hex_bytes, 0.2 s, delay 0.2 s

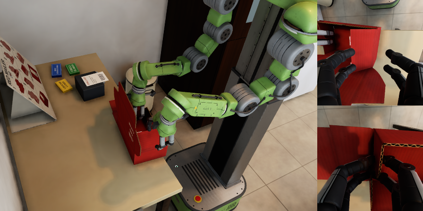R -10 1030 964, -11 99 -11, 47 -4 -88, 0, tips 19 4 140, 18 17 145, -18 8 142, -18 -6 142. L 93 892 738, -13 96 25, 43 28 -86, 59, tips 18 38 147, 18 -38 146, -18 -38 146, -18 38 147. Base. Camera 1062, 8 70 71, 99 -11 0

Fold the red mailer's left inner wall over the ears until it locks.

800800800800800800FFF8008008008008008008008008008008008008059767808D47F980685C800800800800800800800800800800800800800800800
